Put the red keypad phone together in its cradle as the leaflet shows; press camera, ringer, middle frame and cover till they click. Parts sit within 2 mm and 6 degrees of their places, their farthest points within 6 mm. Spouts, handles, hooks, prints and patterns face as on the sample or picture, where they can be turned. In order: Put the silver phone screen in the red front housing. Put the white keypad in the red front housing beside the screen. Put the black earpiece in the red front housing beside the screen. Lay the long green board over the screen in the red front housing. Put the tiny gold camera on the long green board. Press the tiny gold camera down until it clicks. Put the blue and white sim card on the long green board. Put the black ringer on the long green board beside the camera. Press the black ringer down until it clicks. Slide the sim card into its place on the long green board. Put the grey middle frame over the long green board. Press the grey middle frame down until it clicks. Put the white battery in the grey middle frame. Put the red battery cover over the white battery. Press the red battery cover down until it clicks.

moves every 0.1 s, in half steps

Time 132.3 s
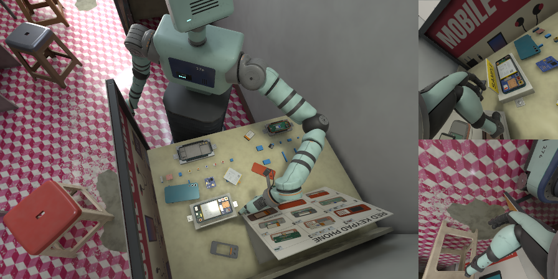C565 R369822415428527436547587484081t513490603i518589604m503590605e420722453 L549706276493599509577500564034t512492592i512429593m505463562e610667346

L464490436498464499500
L463490435498464499500
L464490433498462499500
L464492433496462498500
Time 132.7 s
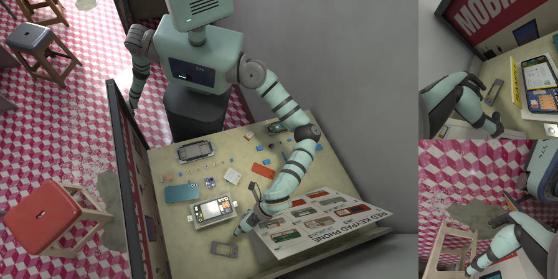C565 R369822415428527436547587484081t513490603i518589604m503590605e420722453 L542705262492599507559499581034t512492592i512429593m505463562e600668336

L463494435496462498500
L463498435498462499500
L463516435499462497500
L464538438499464497500
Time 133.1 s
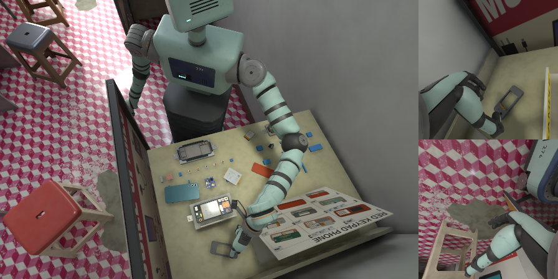C565 R369822415428527436547587484081t513490603i518589604m503590605e420722453 L533705245491599504530499595034t512492592i512429593m505463562e586669326

L473564456496474498500
L484582474496486498500
L493578492498494499500
L497560501
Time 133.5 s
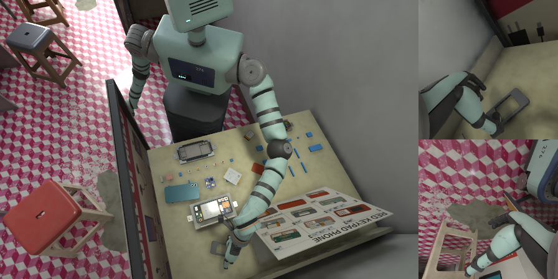C565 R369822415428527436547587484081t513490603i518589604m503590605e420722454 L530721238490600502517500599034t512492592i512429593m505463562e576675324

L498540504499500497500
L499520502
L498508504
L501500503
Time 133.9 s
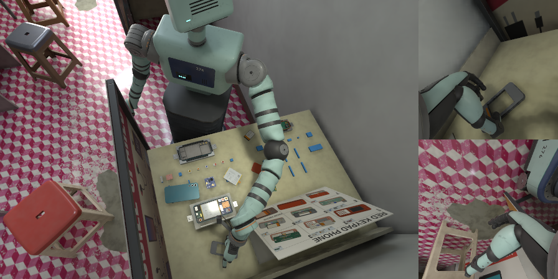C565 R369822415428527436547587484081t513490603i518589604m503590605e420722454 L529727238491600502517500599034t512492592i512429593m505463562e574678324

hold
hold
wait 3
L502496505
hold
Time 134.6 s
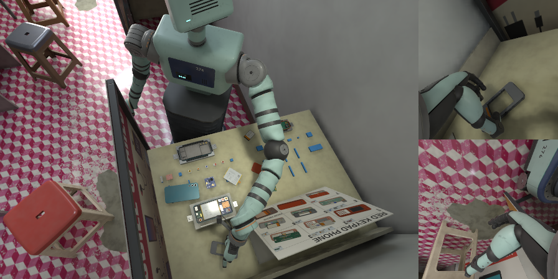C565 R369822415428527436547587484081t513490603i518589604m503590605e420722453 L530727238492600502517500599034t512492592i512429593m505463562e574678324

hold
hold
L499506502
L500516500
